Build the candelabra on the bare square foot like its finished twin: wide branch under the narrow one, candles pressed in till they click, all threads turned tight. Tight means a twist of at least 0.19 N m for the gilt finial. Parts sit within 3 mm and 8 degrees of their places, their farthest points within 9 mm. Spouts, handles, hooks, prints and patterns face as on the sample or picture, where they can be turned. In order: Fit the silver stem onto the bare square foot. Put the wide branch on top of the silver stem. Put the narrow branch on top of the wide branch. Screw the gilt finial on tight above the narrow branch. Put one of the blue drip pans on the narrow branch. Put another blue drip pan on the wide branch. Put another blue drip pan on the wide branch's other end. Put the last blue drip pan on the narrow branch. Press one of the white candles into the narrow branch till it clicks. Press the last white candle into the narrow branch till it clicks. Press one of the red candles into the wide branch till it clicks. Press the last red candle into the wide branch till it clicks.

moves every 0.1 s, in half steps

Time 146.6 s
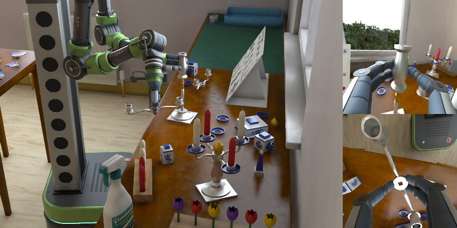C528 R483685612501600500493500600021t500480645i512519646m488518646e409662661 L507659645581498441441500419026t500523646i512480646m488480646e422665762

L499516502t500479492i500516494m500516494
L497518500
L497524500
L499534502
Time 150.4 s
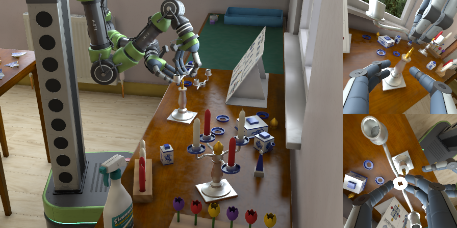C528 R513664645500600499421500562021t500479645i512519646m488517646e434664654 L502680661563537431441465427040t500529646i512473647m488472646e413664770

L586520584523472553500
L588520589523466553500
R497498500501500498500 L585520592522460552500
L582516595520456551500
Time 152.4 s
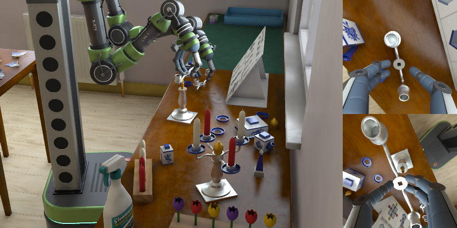C528 R513664646500600500420500560021t500479645i512519646m488517646e433664654 L532701721500600500573500432040t500529646i512473647m488472646e438663758

R475506490 L497532500t500495500i500505500m500504501
R472510487501496498500 L496542499t500494500i500506500
R479510491 L496536499500502500500t500494500i500506500m500505500
R488512495 L497524500t500494500i500506500m500506500
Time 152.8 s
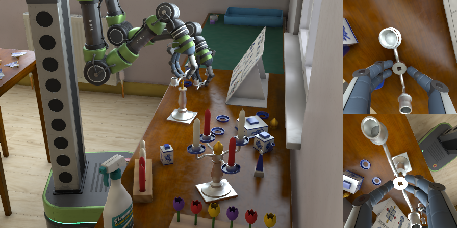C528 R509666644501600500419500558021t500479645i512519646m488517646e427665653 L532708721500600500573500431029t500523646i512478647m488476647e437663758

R494514501 Lt500494500i500506500m500506500
R497522500 Lt500499500i500506500m500506500
R499528502 Lt500498499i500502499m500501499
R497534500 Lt500493498i500505498m500504498
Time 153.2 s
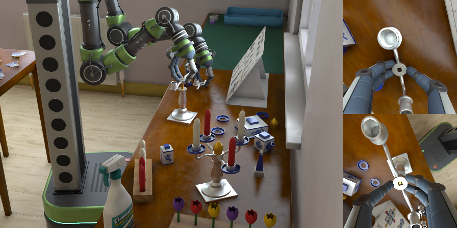C528 R509670644501600500419500558021t500479645i512519646m488517646e424665653 L532708721500600500572500431025t500522646i512481647m488480647e437663758

R497534500 Lt500487496i500508497m500507497
R497530500498498499500 Lt500485495i500511497m500510497
R499524502498496499500 Li500511496
R499514502 Li500512496
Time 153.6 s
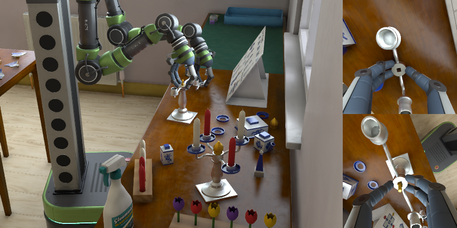C528 R509677644501600500418501557021t500479645i512519646m488517646e419664653 L532708721500600500572500431022t500519645i512481647m488480646e437663758

Lm500510497
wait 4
L498500499
hold
hold
hold
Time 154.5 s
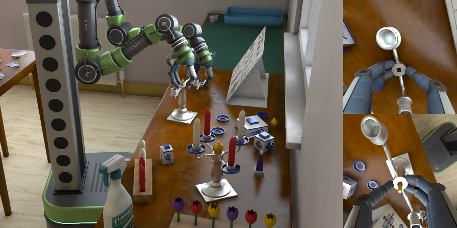C528 R509677644501600500418501557021t500479645i512519646m488517646e419664653 L532708721500600500572500431022t500519645i512481647m488480646e437663758

Rt500509497i500492498m500494498 L497478497500502500500
R499498502t500503499i500497499m500498499 L495456491500506500500
Rt500499500i500501500m500501500 L491426474500518500500
R499496502t500498500i500502500m500502500 L485408456500528500500
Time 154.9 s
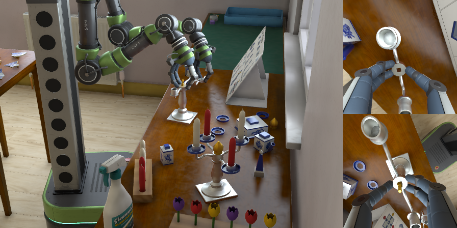C528 R509677644501600500418501557024t500478645i512520646m488519646e419664653 L531700718500600500568500426022t500519645i512481647m488480647e438663758

R499478502t500497500i500503500m500503500 L479400444500538500500
R498456499t500496500i500504500m500504500 L476398438500542500500
R501428493500502500500t500496500i500505500m500506500 L474402437499546502500
R502414478500506500500 L477406437499546502500
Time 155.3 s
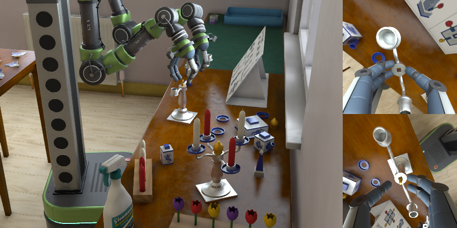C528 R509668644501600500418501557033t500474646i512525646m488523646e423665653 L527682707500600500546500411022t500519645i512481647m488480647e444661754

R508414452502516501500m500504500 L477414437499546502500
R513430422502526501500 L476422435500546500500
R516460399500532503500 L474430434500546500500
R519488386499534502500 L472436430500544500500
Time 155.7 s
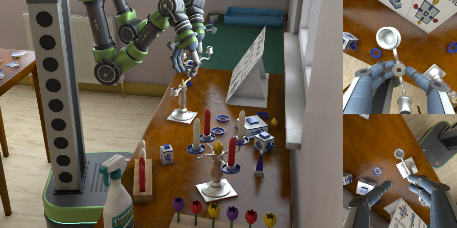C528 R512657629500600501428500570036t500473646i512526646m488526646e438664652 L523669695501600500519500402022t500519645i512481647m488480647e452658747

R519514383499534502500 L471444426499544502500
R519530386499532502500 L470454423499544502500
R516540396497526500500 L470464420499546502500
R515542411498522499500 L470472418500546500500
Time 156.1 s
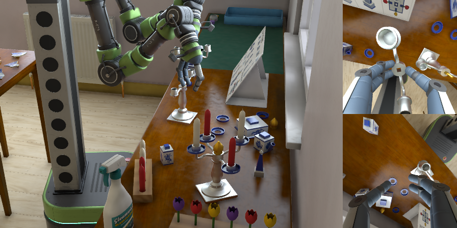C528 R515663609499600501442499582036t500473646i512526646m488526646e444663647 L517661681500600500491500400022t500519645i512481647m488480647e458653739

R511538434498516499500 L467480415500546500500
R508528452498512499500 L465486411500546500500
R503516474 L465494408499544502500
L463500404499544502500
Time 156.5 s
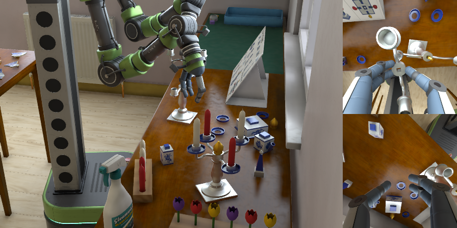C528 R517668601500600501448499585036t500473646i512526646m488526646e444663645 L512659664500600501463501407022t500519645i512481647m488480647e461648730

L463508407499542502500
L465512411500538500500
L473522433498530499500
L480526455498520499500
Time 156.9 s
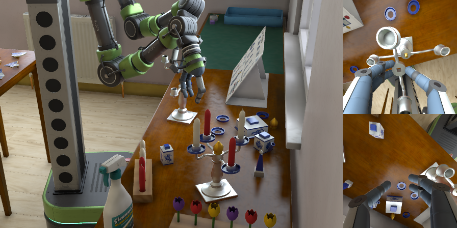C528 R517668601500600500448500585036t500473646i512526646m488526646e444663645 L506662649500600501443501418022t500519645i512481647m488480647e462643720

L489520478
L495508493
hold
hold
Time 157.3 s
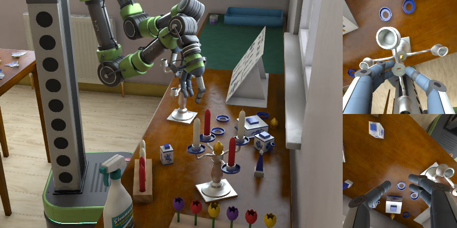C528 R517668601500600500448500585036t500473646i512526646m488526646e444663645 L505664647500600501441500419022t500519645i512481647m488480647e461643719

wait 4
L497496503
hold
hold
hold
L505502491
L513508482
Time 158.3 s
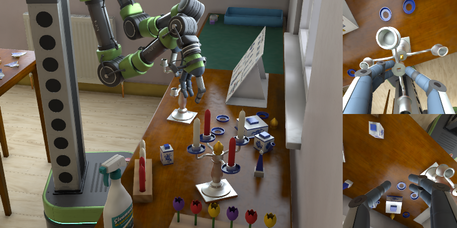C528 R517668601500600500448500585036t500473646i512526646m488526646e444663645 L506664647500600500441500419022t500519645i512481647m488480647e462643719

L514510480
L512510486
L505510494498498499500
L501512498
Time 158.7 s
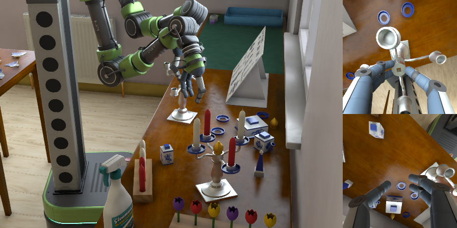C528 R517668601500600500448500585036t500473646i512526646m488526646e444663645 L508667644500600500441500419022t500519645i512481647m488480647e463641717

L497520503
L497524503
L496526502500498500500
L497520500500496500500
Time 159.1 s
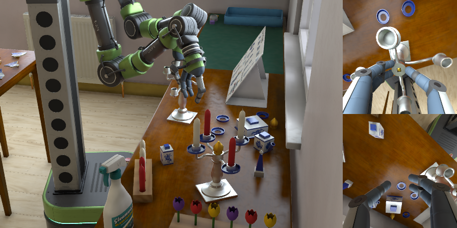C528 R517668601500600500448500585036t500473646i512526646m488526646e444663645 L508671644500600500442500418022t500519645i512481647m488480647e462642718

L497516500500496500500
L499512502500494500500
hold
L497502503
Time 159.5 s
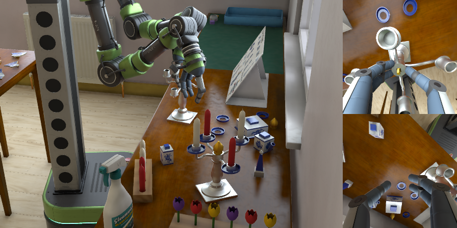C528 R517668601500600500448500585036t500473646i512526646m488526646e444663645 L508673644500600500445500417022t500519645i512481647m488480646e461643719

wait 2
Lt500494498i500506498m500505498
L497500503t500501500i500501500m500501500
Lt500502500i500499500m500498500
L499496502t500502500i500497500m500497500
L499478502t500503500i500496500m500496500
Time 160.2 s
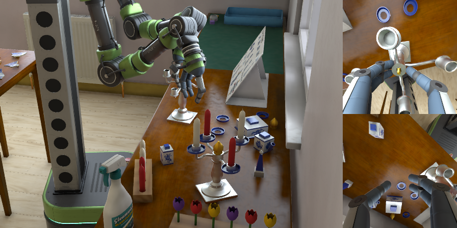C528 R517668601500600500448500585036t500473646i512526646m488526646e444663645 L508673644500600500445500417027t500522645i512478647m488478647e461643719

L499456504500498500500t500504500i500496500m500496500
L509432518500490500500i500497500m500498500
R502498501 L522424534500480500500
R517494501 L539436556500470500500t500501500
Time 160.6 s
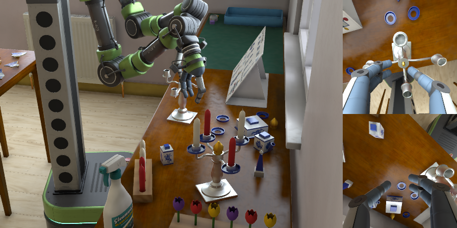C528 R517668601500600500448500585036t500473646i512526646m488526646e444663645 L511662647500600500451500413033t500525645i512475647m488475647e463641719

R539490504501502498500 L551458573500462500500
R566484505503506497500 L560486584500458500500
R586484506503508497500 L562504585500456500500
R603480508502512494500 L560520584500456500500
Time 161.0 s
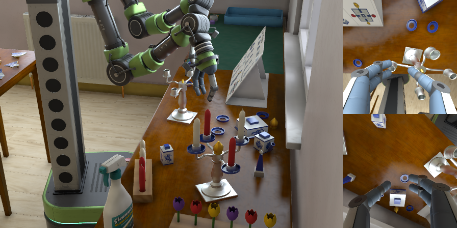C528 R529666601501600502451499587036t500473646i512526646m488526646e453660643 L522660662500600500476500403034t500526645i512475647m488475647e466644726

R610480508504516493500 L559530583500458500500
R616480514502518491500 L554538579500462500500
R617484519502520491500 L549540572501466498500
R615494528502522491500 L538536558501472498500
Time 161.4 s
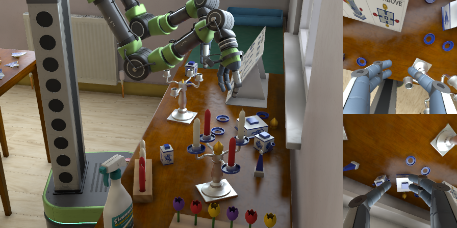C528 R551663603506600503461499592036t500473646i512526646m488526646e469654640 L532666675499600500499500400034t500526645i512475647m488475647e466647734

R611506535503522490500 L528528541500480497500
R602528543502524488500 L515516526
R594546547502524488500 L505506512500496500500
R586562550502524488500
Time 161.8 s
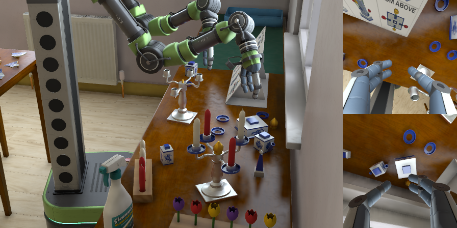C528 R568667610511599503474500597036t500473646i512526646m488526646e480647642 L535669679500600500506500400034t500526645i512475647m488475647e465649737

R579572552501522490500 L497498500500500500500
R573578553502520491500
R567580551502520491500
R561576546501518493500
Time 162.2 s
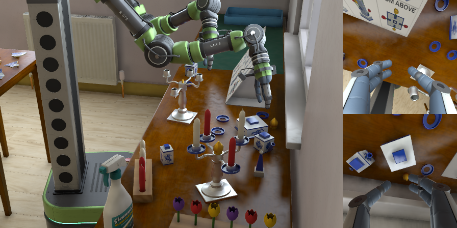C528 R584683620517598502489499599036t500473646i512526646m488526646e486643646 L535669679500600500506500400034t500526645i512475647m488475647e465649737

R552568541501514493500
R540554533499508494500
R528538526499506494500
R514520514
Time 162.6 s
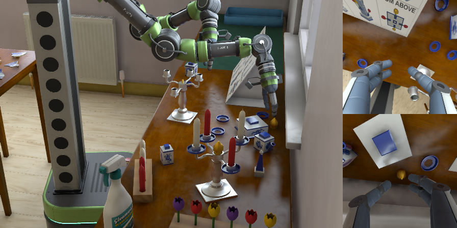C528 R591693625520598501494500600036t500473646i512526646m488526646e492638648 L535669679500600500506500400034t500526645i512475647m488475647e465649737

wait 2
R499496502
hold
R499500502
R500512503
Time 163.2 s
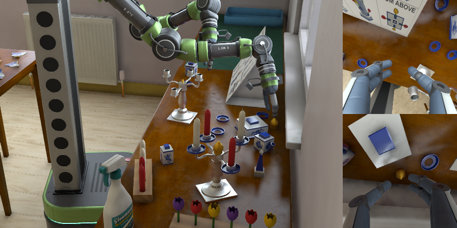C528 R592694625521598501495500600036t500473646i512526646m488526646e493638649 L535669679500600500506500400034t500526645i512475647m488475647e465649737

R503528503
R505546504
R507554504t500504500i500496500m500497500
R507550504500498500500t500505500m500496500
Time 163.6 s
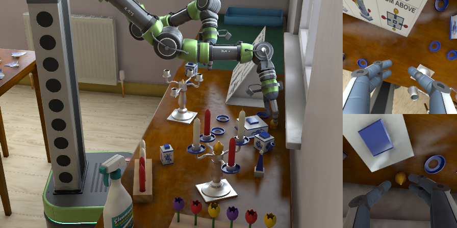C528 R593701626521598501495500600035t500473646i512526646m488526646e494636649 L535669679500600500506500400034t500526645i512475647m488475647e465649737

R506538502t500505500i500496500m500496500
R502522501t500505500i500496500m500496500
Rt500505500i500496500m500496500
Rt500503500i500496500m500496500
